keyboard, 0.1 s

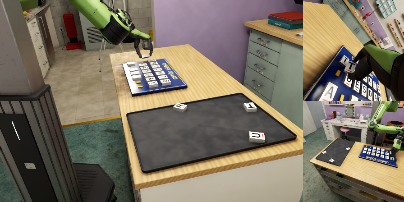R -57 393 1224, 9 97 -22, 98 -5 20, 21, tips 15 21 124, 16 71 125, 6 43 68, -10 40 60. Base. Camera 1344, -3 48 88, 100 7 0

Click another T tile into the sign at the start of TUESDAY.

> d3 w2 i4 l1 x15 middle 0 0 -1 ring 0 1 -2
